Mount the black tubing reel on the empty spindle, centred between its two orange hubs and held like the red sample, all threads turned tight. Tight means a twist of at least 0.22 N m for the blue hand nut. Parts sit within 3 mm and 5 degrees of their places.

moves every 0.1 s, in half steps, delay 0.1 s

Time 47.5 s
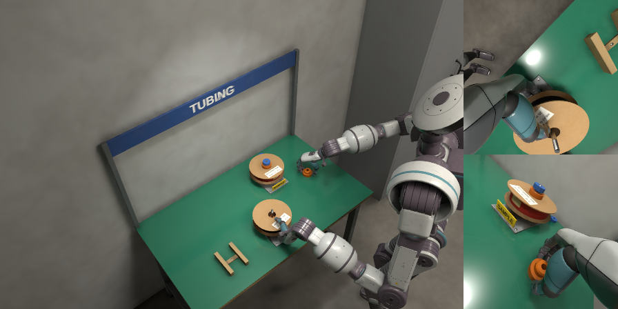C545 R585928639500600500415501552049t522522653i533592654m509591654e718862659 L534913535456531584486405528069t521478653i534389654m510389654e647903442

L526500449i500503500m499502500e531488455
Rt501520496i499489498m500490497 L529494443i500504500m499503500e536484448
Rm500490498 L527468443i500503500m500503500e529482452
R500494500 L526440449i500503500m500503500e515484459
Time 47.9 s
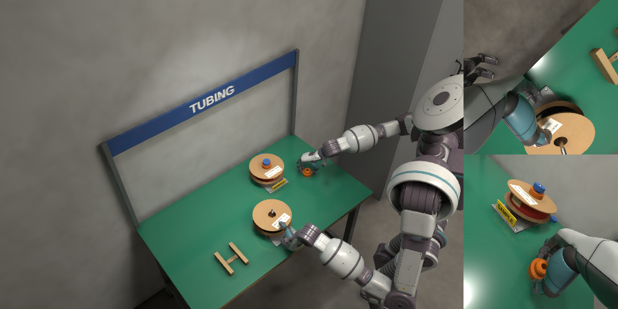C545 R585928639500600500415500552047t521524653i534592654m509591654e718861659 L540911522457532584486405528075t521486653i533391654m509391654e654900432

R500476500 L519418461501502502500i500503500m500503500e493486463
R500454500 L512408476504506503500i500503500m500503500
R498420501e494470523 L499402498505516506500i500503500m500503500
R497400499 L488408517510526511500i500503500m500503500
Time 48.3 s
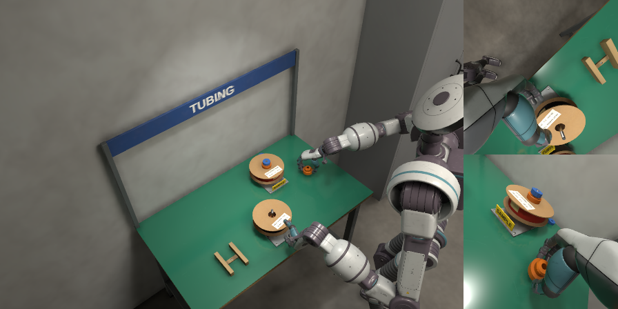C545 R585919639500600500415500552047t521524653i534592654m509591654e718858662 L544892517460530587489404527071t521486653i533394654m509394654e649897426

R496390497497498499500 L480422531513530512500i500503500m500503500
R494392492492496502500 L475434540514532513500
R486400482482494509500 L473440545514532513500
R480412474473492514500e505470518 L476444546514532513500
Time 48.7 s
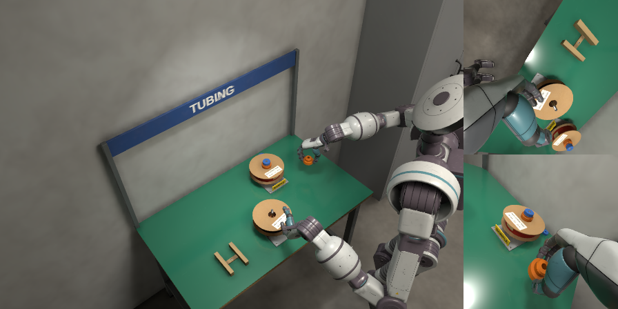C545 R583896637497600494413500550047t521524653i534592654m509591654e717851667 L539877526478519596503402520069t521486653i533397654m509397654e634895426

R477426472468490516500e508474516 L476444546514532513500
R473430469464490518500 L475442548514532513500
R474440466464488518500 L478448554512532514500
R471442465465488520500 L481452559512530514500
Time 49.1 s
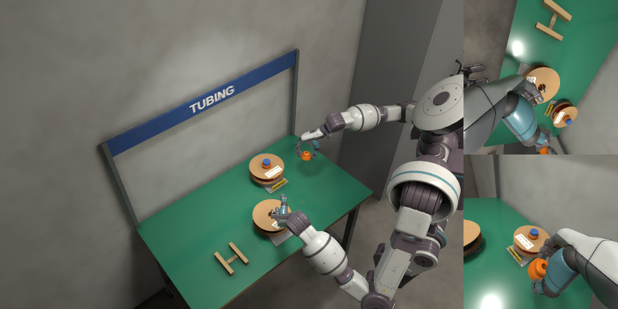C545 R577881629486595470410500543047t521524653i534592654m509591654e718848669 L536865537500509600516402508069t521486653i533397654m509397654e619893429

R469452462464490518500 L489464566514528513500
R468458458464490518500 L497476569513526512500
R467464456465490520500 L502488557508518507500
R465468453465490520500t502520496m500490497 L504494538505510504500
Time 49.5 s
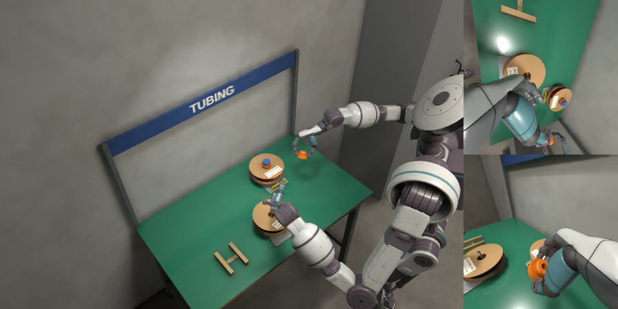C545 R570872620478582447407498536047t521524653i534592654m509591654e717850667 L535859550518501598524403497069t521486653i533397654m509397654e609892437

R462476447465490520500 L504498521504506503500
R461480446465490520500 L502500508
R460486444465490520500 L501500502
R458488443465490520500
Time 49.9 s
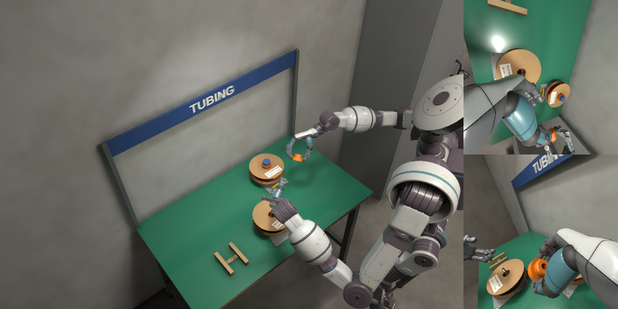C545 R562866607473563427405493529047t522524653i534592654m509590654e712858662 L536859553521500598525403495069t521486653i533397654m509397654e608892439

R458492443464490518500
R457492441466490517500
R457492441467490519500
R458490439467490519500
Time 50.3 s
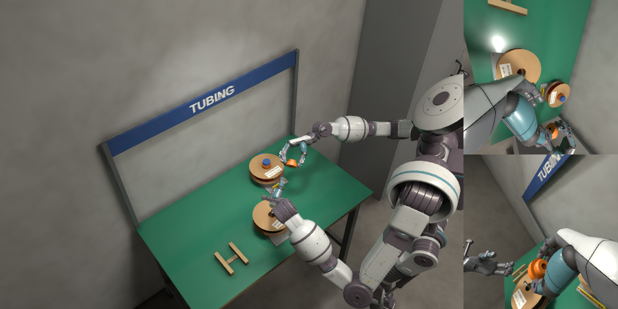C545 R553863594473539412404487524047t522524653i534592654m509590654e703870652 L536859553521500598525403495069t521486653i533397654m509397654e608892439

R458492440467490519500
R458490440467490519500 L500500500
R459492442467492519500
R461494446470492515500
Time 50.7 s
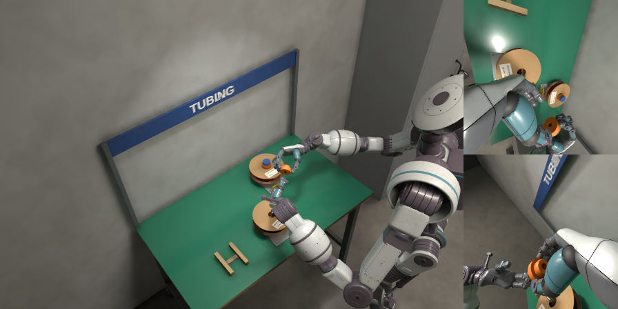C545 R544860581476514404405479521047t522524653i534592654m509590654e692885633 L536859553521500598525403495069t521486653i533397654m509397654e608892439

R470496459479494511500
R482496473486496507500
R492498488
R497500495496500502500
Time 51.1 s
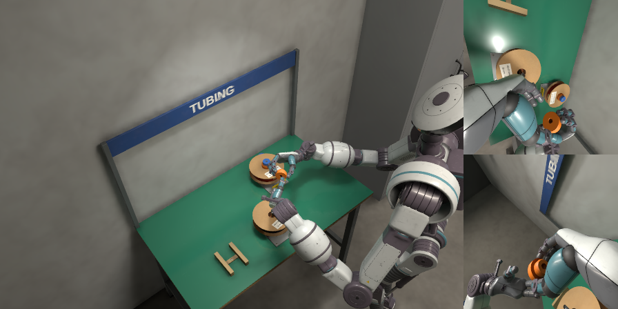C545 R539859575479501402405476520047t522524653i534592654m509590654e686891621 L536859553521500598525403495069t521486653i533397654m509397654e608892439

R499498498
hold
hold
hold
L504500521t500499500i500502500m500501500
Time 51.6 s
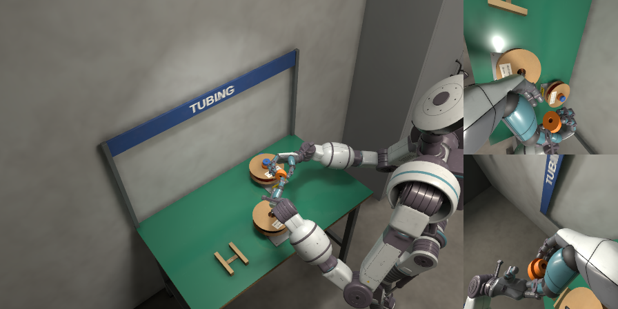C545 R539859574479500402405475521047t522524653i534592654m509590654e686892620 L536859553521500598525403495069t521486653i533397654m509397654e608892439

Rt503520496 L507502544t500497500
L508502555t500499500
L509502554
L508500543
